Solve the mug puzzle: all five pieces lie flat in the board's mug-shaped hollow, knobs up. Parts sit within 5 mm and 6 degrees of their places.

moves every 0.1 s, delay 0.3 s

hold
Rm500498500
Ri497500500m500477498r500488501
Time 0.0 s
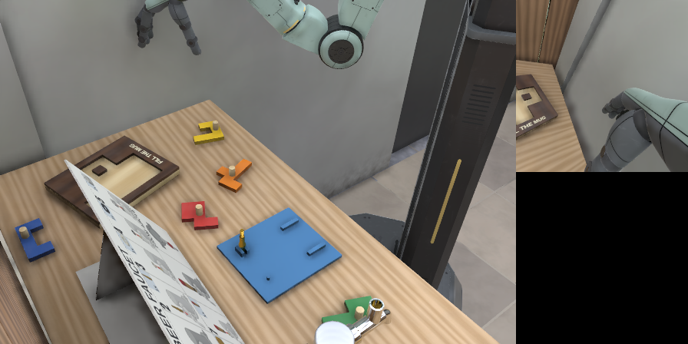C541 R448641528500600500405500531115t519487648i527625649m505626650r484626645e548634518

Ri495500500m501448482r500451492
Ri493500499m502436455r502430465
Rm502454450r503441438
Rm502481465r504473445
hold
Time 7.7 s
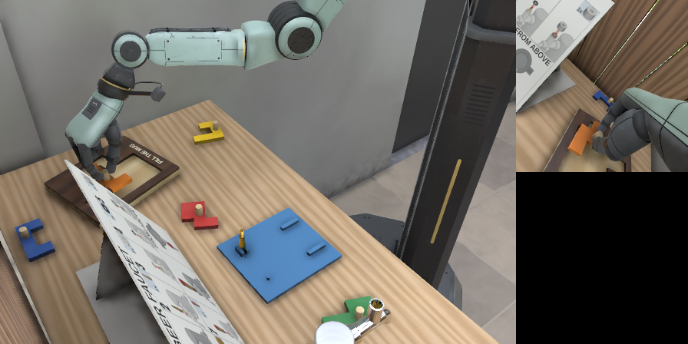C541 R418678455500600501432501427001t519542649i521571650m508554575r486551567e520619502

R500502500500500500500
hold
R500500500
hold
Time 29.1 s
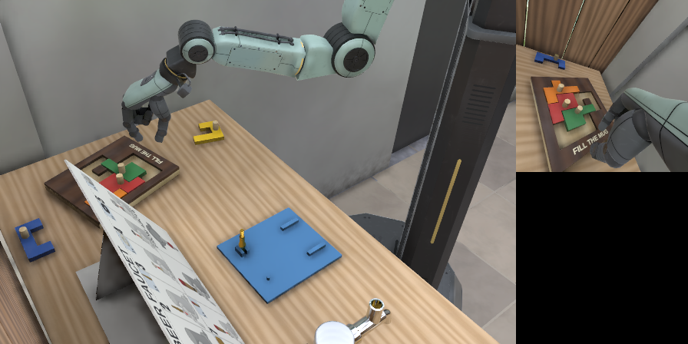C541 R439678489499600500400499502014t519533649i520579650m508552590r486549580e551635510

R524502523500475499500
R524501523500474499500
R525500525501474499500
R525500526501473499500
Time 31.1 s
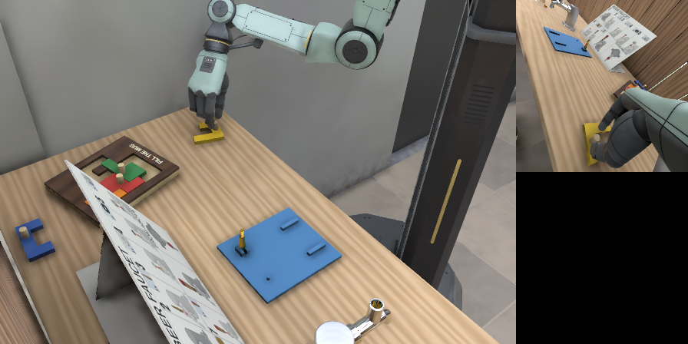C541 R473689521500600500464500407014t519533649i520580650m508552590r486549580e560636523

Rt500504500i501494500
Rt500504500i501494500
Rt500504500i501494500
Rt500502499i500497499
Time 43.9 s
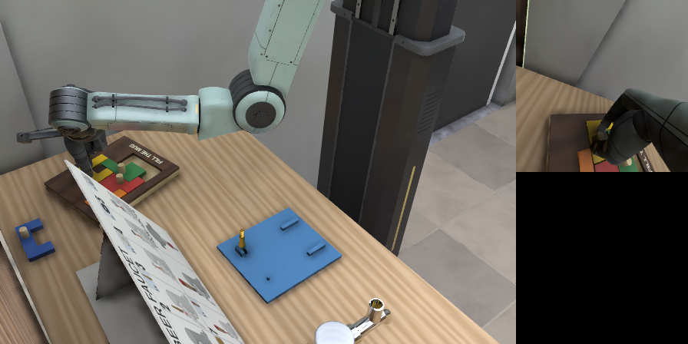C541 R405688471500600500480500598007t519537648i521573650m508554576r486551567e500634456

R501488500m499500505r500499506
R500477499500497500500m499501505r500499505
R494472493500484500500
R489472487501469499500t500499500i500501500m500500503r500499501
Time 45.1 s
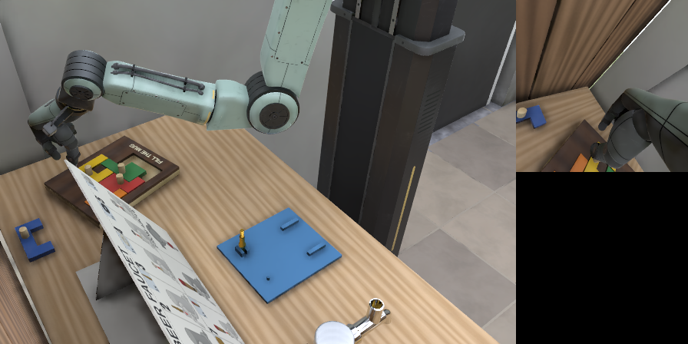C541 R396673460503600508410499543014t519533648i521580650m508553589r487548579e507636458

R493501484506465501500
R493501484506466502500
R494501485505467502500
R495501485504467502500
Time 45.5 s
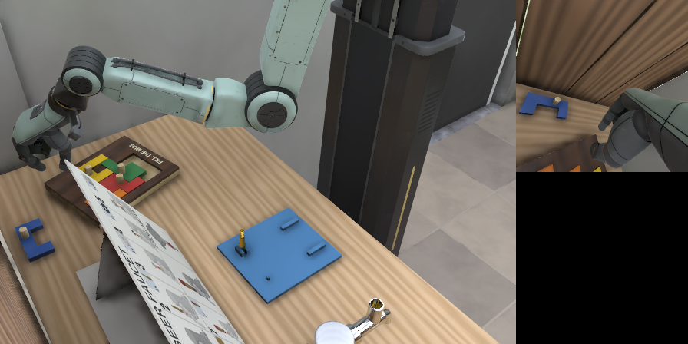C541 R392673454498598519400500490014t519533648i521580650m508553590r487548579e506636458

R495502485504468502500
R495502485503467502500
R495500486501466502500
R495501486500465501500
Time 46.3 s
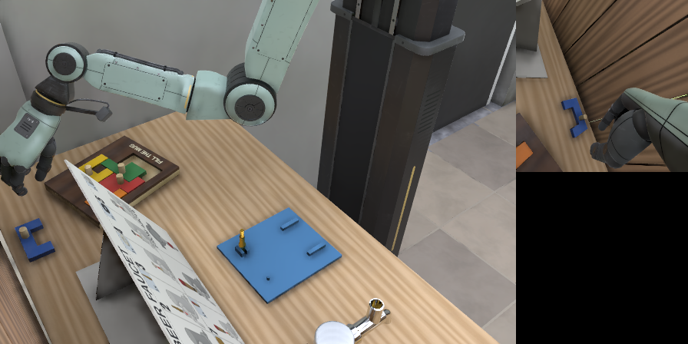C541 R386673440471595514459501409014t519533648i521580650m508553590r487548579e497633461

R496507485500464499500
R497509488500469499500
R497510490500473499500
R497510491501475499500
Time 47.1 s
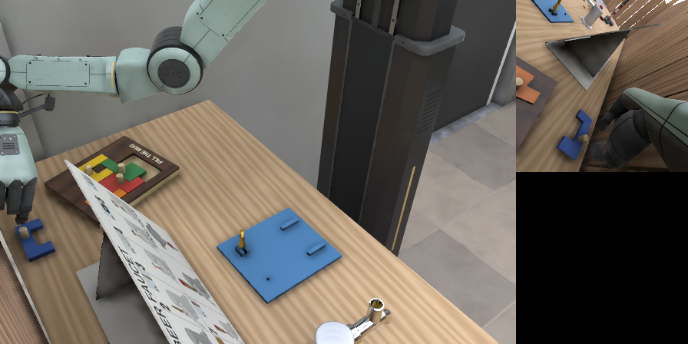C541 R382680427473595485554502416014t519533648i521580650m508553590r487548579e463615460

hold
hold
R499506500500505500500
R499513500500509500500t500501500i500497500
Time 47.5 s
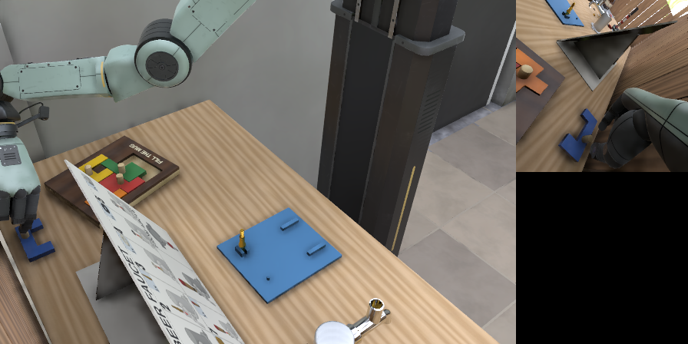C541 R382684426475595482560501420014t519533648i521580650m508553590r487548579e459611459

R500517500500507500500t500504500i500494500
R500516500499503500500
R499510500t500504500i501494500
Rt500504500i501494500
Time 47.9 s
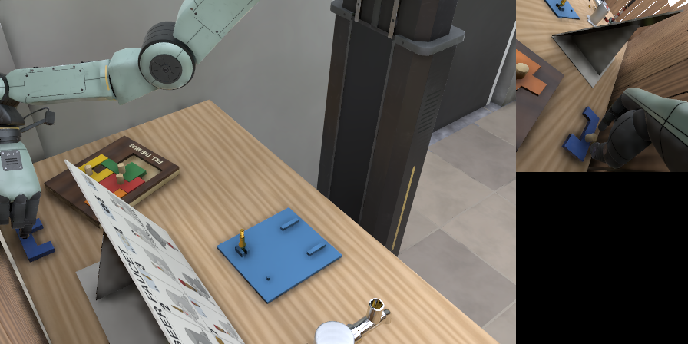C541 R382688426473595485553501416013t519533648i521579650m508553590r487548579e460612459

R500499500500500500500i501494500
Rt500504500i501494500
Rt500501500i500497499
Rt500505499i500494498m500500498r500500499
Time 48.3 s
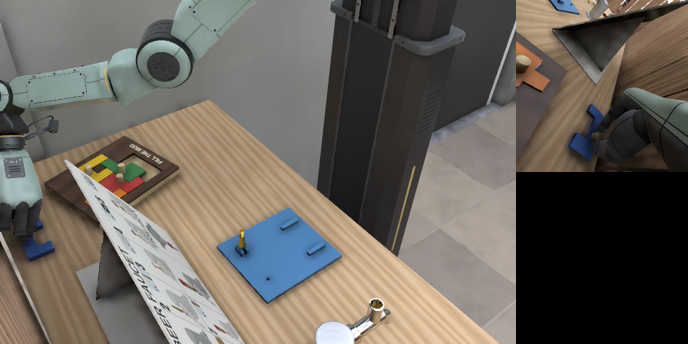C541 R382692426473595484552500415005t520538649i522571651m508553590r487548579e459612460

R500499500t501508498i501492497m500500496r500500496
R500490500
R501480501500501500500t501509497i502491497m500500496r500500496
R504478504500505499500m500500496r500500497
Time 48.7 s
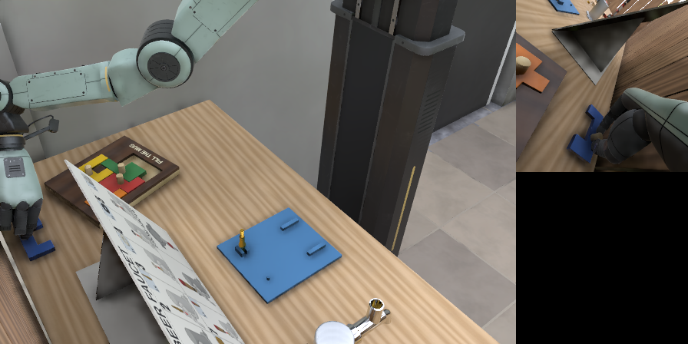C541 R382692426474595484552500415003t519539649i521569650m508553588r487548579e459612460

R507480506500510499500t501509497i501491497m500500496r500500497
R509480507500513500500t501509498m500500496r500501497
R509480507500513500500m500500496r500501497
R511485510500516500500r500501497
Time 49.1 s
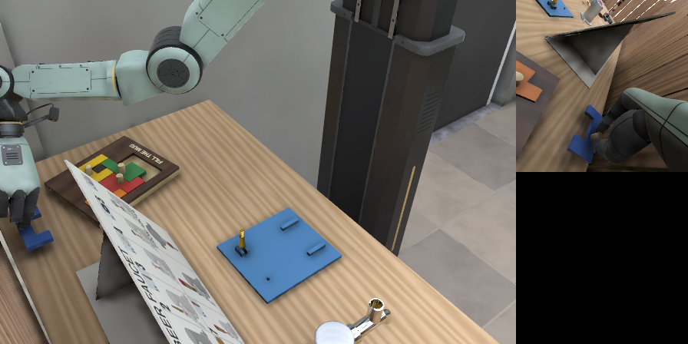C541 R383682428473595487545500411002t519540648i522568650m508553583r487548573e466617461

R515490513500522500500m500500497r500501497
R518493515500525500500
R519494516500528500500m500501497r500501498
R521496519500533500500
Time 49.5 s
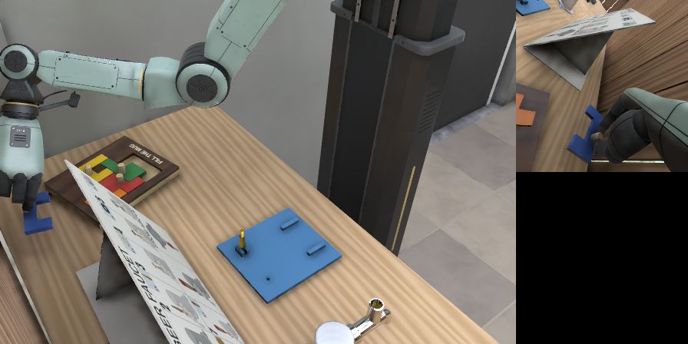C541 R387676432470595493525501403002t519539649i522568650m508553579r486549570e475624462

R523498521500537500500
R525500522500538501500
R524500522500538501500
R523500522501537500500
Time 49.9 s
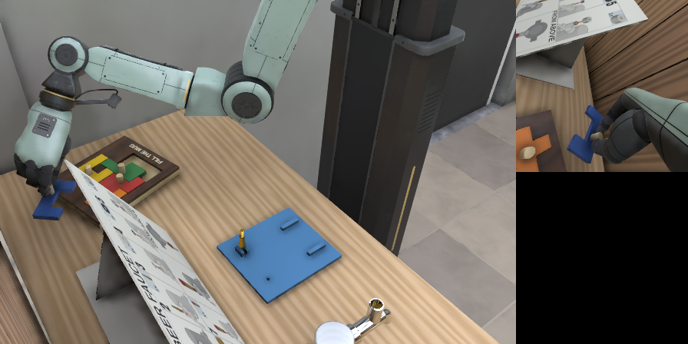C541 R396673440471595507478500402003t519539649i522568650m508554576r486551568e496633462

R521501521501535500500
R520501520501533500500
R520501520501533500500
R519501520501533500500
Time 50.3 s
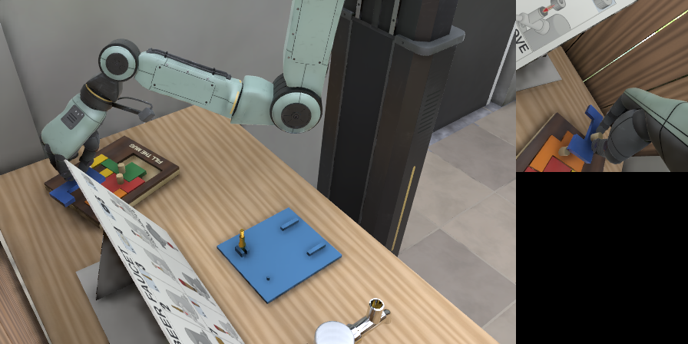C541 R409673452480595523424500435003t519539649i522568650m508554576r486551568e523638461

R519501521501533500500
R519501521501533500500
R519501521502534500500
R521502523502536499500
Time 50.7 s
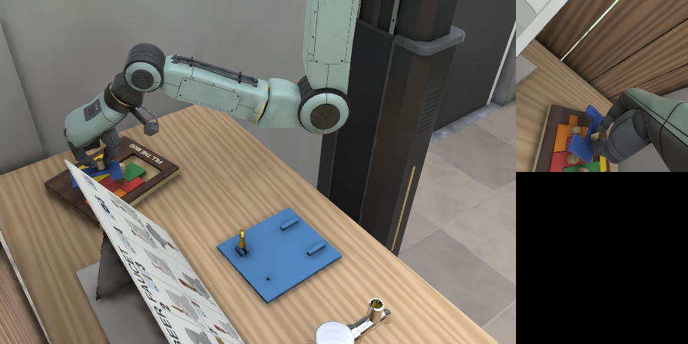C541 R417673460492595529403500475003t519539649i522568650m508554576r486551568e532638461

R522502525501538499500
R522507526501538499500
R521515524501536499500
R515520517501526498500
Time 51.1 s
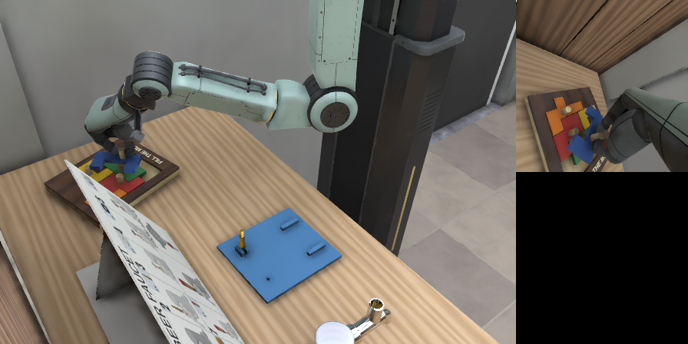C541 R427674470508595529404499528003t519539649i522568650m508554576r486551568e536638462

R507521507501511498500
R502516501
hold
hold
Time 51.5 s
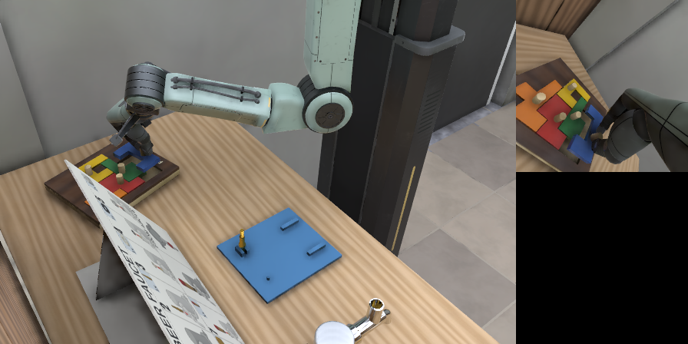C541 R435680479520595522426500567003t519539649i522568650m508554576r486551568e533638461

R499501500500500500500
R499502500500501501500
R500503500500501502500
R500505500
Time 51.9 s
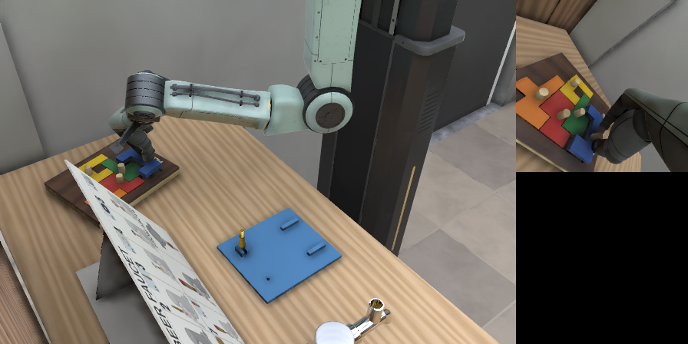C541 R436683479521595523426500568003t519539649i522568650m508554576r486551568e533638461

R500505501
R500505501
R500506500
R500505500
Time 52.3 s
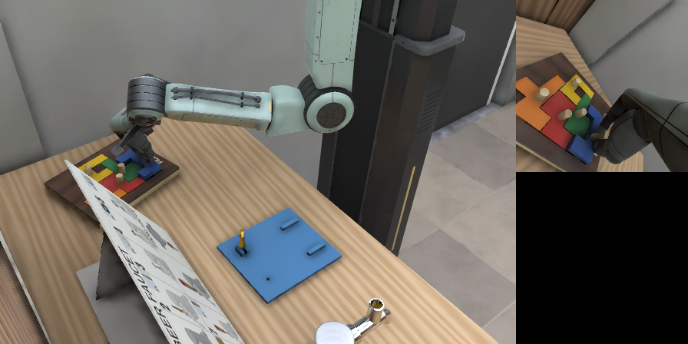C541 R435685479520595523427499568003t519539649i522568650m508554576r486551568e534638461

R501503500
hold
hold
hold
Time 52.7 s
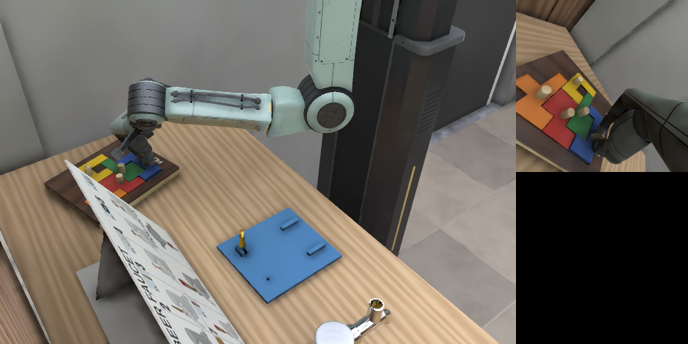C541 R435687479520595523427499568003t519539649i522568650m508554576r486551568e534638461

R500501500t501505499i501496499
R500502500t500499500i500499500
Ri500501500
Rt500499500
Ri500501500
Rt500499500i500501500
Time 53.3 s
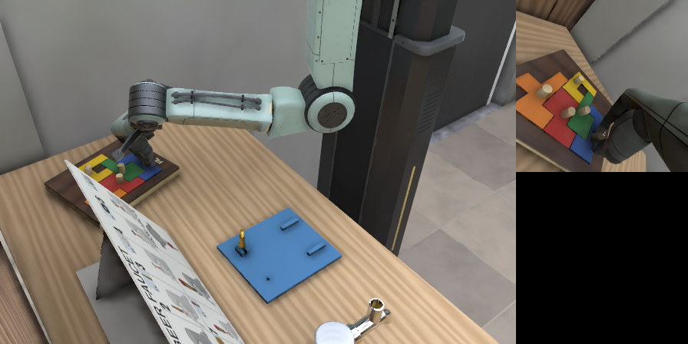C541 R435688479520595523427499568005t519538649i522569651m508554576r486551568e534638461

Rt500495500i499506500m500500501r500500501
R500498500t501493500i499509500m500500502r500498506
R500490500500500499500t500496500i499507500m500498508r500499506
R499480499t500499500m500499505r500499507
R499468499500500499500t500502500m500499508r500499506
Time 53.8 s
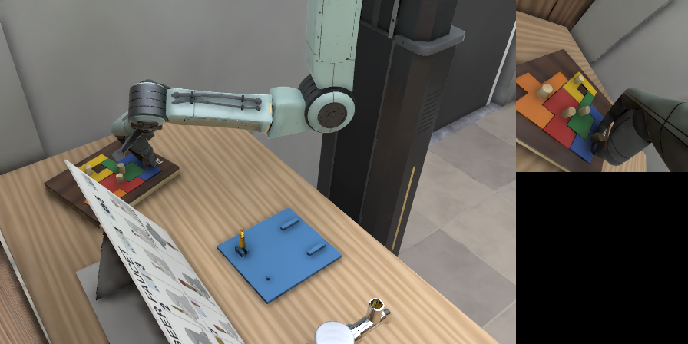C541 R435687479520595523427499568012t519533649i521575650m508554577r487550569e534638462

R501458500t500501500i500501500m500500506r500499505
R503451500t500497500i499504500m500500506r500500503
R507451500t500493500i499507500r500500502
R517459499t500494500i499506499m500500502
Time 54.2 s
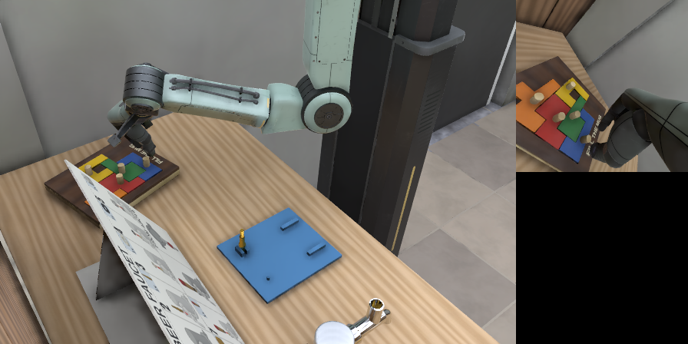C541 R435676479521595523427500568014t520533649i521579651m508552584r487548577e532638461

R525471498
R525485499
R520496499
R510500499
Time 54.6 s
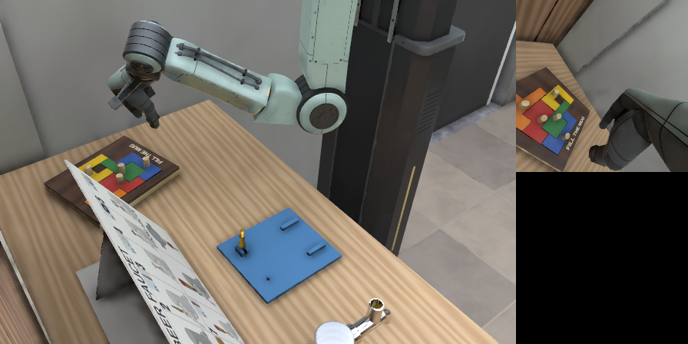C541 R441657478520595522427500568023t519527649i520585650m508552589r487548580e530638461

hold
hold
R500500500
hold
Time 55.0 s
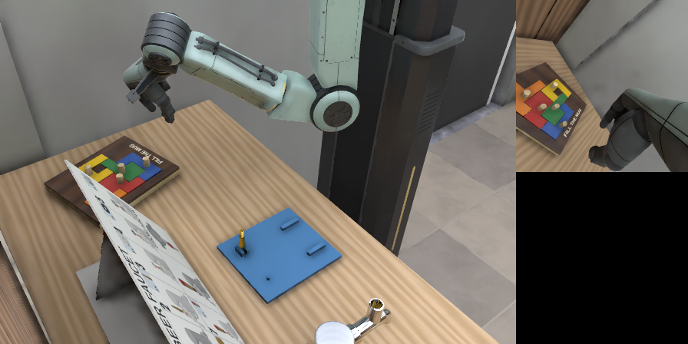C541 R448655478521595523427500568023t519527649i520586650m508552589r487548580e536638462

hold
hold
hold
hold
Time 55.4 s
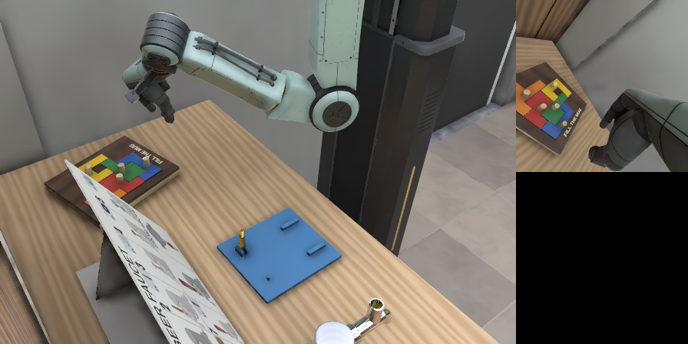C541 R448655478521595523427500568023t519527649i520586650m508552589r487548580e536638462

hold
hold
hold
hold
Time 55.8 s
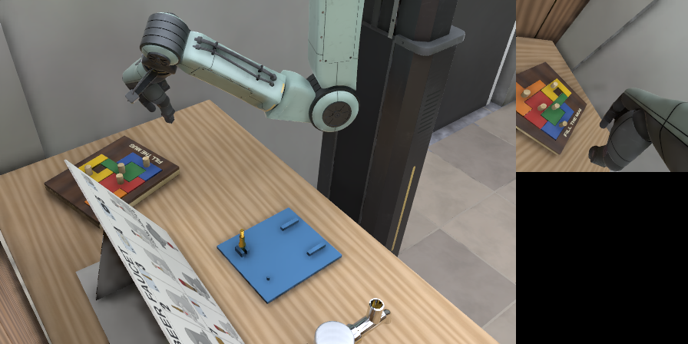C541 R448655478521595523427500568023t519527649i520586650m508552589r487548580e536638462

hold
hold
hold
hold
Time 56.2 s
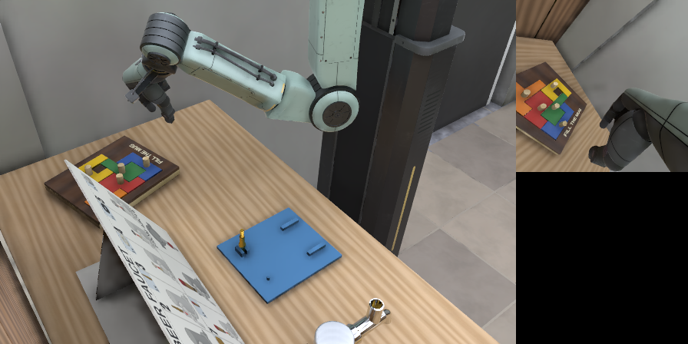C541 R448655478521595523427500568023t519527649i520586650m508552589r487548580e536638462

done
